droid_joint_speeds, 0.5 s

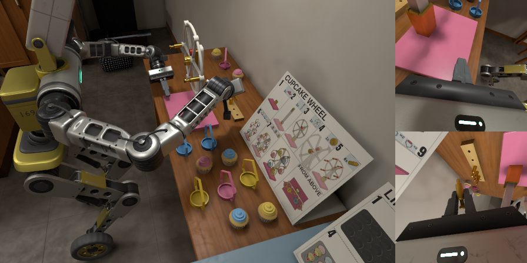R joints 88 44 -76 78 -79 49 -54, 640 -150 175, 55 59 -59, -83 30 -47, 14. L joints 46 52 -50 110 -76 56 -45, 427 81 52, 9 -83 -56, -99 -11 0, 0. Torso joints 235. Base. Camera 274 -897 768, 21 69 -70, 96 -29 0

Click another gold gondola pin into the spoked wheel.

[0.13, 0.39, 0.11, 0.54, -0.18, -0.01, -0.28, 1.00, 0.00, 0.00, 0.00, 0.00, 0.00, 0.00, 0.00, 1.00, 0.000, 0.000, 0.000, 0.000]
